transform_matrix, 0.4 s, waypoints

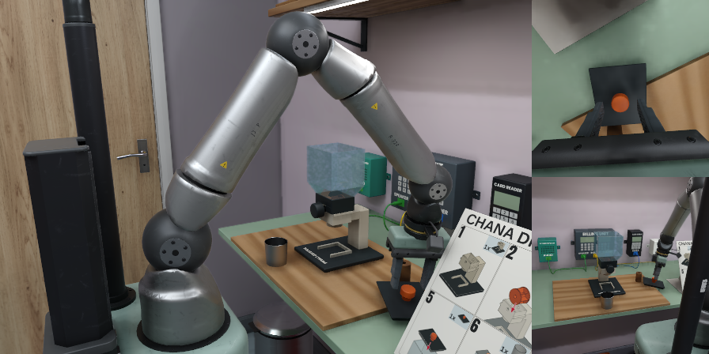R 498 -65 66, 0 17 -99, -92 38 7, 51. Camera -105 -712 505, 39 89 -24, 91 -41 -3
matrix: -0.384 -0.923 -0.004 0.498 -0.910 0.378 0.172 -0.065 -0.158 0.069 -0.985 0.066; gripper: 0.051

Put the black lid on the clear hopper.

matrix: -0.383 -0.924 -0.003 0.498 -0.910 0.377 0.173 -0.062 -0.158 0.069 -0.985 0.046
